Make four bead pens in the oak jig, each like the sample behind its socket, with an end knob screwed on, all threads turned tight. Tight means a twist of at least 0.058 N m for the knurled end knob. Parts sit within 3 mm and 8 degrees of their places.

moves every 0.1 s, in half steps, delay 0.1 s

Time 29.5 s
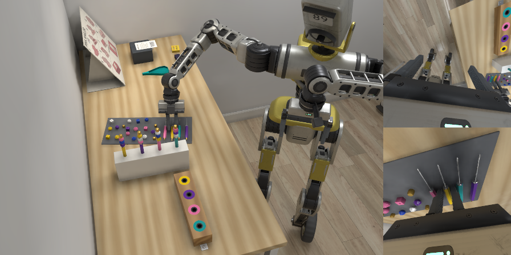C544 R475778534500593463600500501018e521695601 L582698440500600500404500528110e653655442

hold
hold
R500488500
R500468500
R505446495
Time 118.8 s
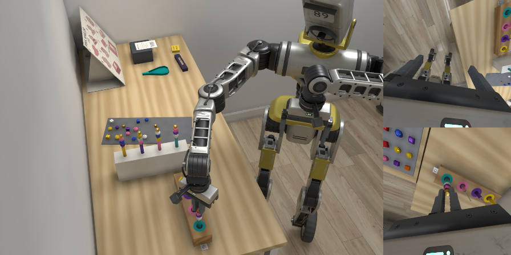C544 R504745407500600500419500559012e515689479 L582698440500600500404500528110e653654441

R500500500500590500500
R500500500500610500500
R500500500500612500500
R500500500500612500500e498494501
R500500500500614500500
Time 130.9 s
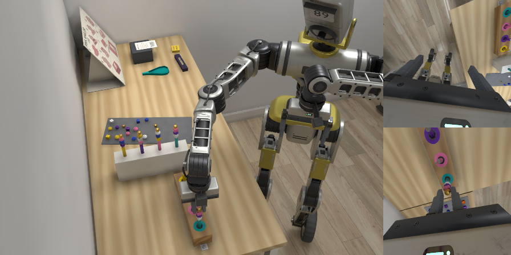C544 R504745407499600500592501539019e515690479 L582698440500600500404500528110e653654441

R500500500500388500500
R500500500500388500500e498492500
R500500500500386500500
R500498500500386500500
R500500500500388500500
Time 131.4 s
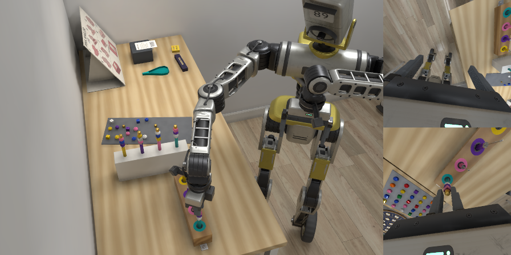C544 R504745407500600500522500598019e515690479 L582698440500600500404500527110e653654441

R500502500500388500500
R500502500500386500500
R500500500500394500500
R500498500500434500500
R500500500500476500500
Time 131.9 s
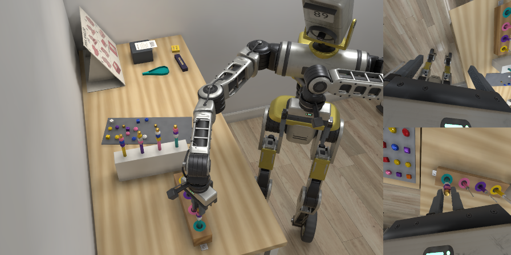C544 R504745408500600500423500564019e515690479 L582698440500600500404500528110e653654441

hold
hold
R502500499500500500489
hold
R500498500
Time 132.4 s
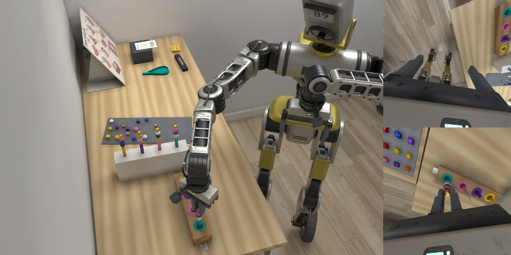C544 R504745407500600500420500560012e515690479 L582698440500600500404500528110e653654441

hold
R500500500500508500500e500494502
R500500500500548500500e500496502
R500500500500590500500
R500500500500608500500
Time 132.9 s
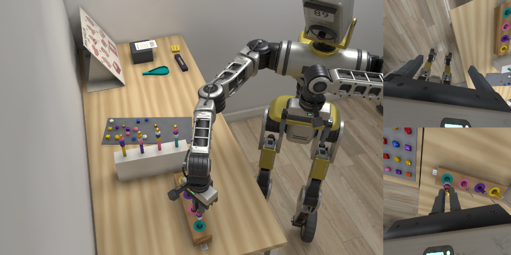C544 R504745407500600500445500584012e515690479 L582698440500600500404500528110e653654441

R500500500500612500500
R500500500500614500500e498494501
R500500500500614500500
R498500500500612500500
R500500500500612500500
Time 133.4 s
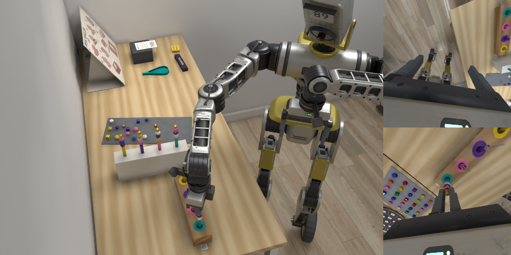C544 R504745407500600500536500593012e515690479 L582698440500600500404500527110e653655442

R500500500500612500500
R500500500500614500500
R500500500500614500500
R500500500500612500500e500498500
R500500500500612500500
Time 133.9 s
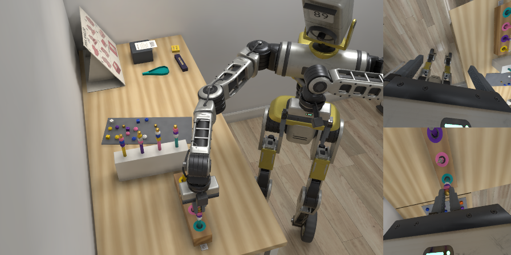C544 R504745407500600500599500515012e515691479 L582698440500600500404500528110e653654442

R500500500500614500500
R500500500500614500500
R498500500502612500500e504494499
R500500500500612500500
R500500500500614500500
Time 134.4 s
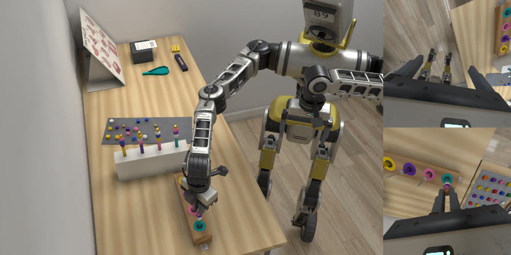C544 R504745407500600501562500421012e516690479 L582698440500600500404500527110e653654441

R498500501500614500500
R500500500500612500500
R500500500502612500500
R500500500502614500500
R500500500500614500500e498498501
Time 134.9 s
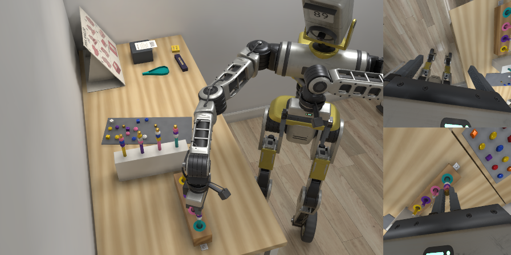C544 R504745407500600501452501412012e516691478 L582698440500600500404500528110e653654442

R500500502500612500500
R500500500500612500500
R500500500502606500500
R500500500502566500500
R500500500500524500500
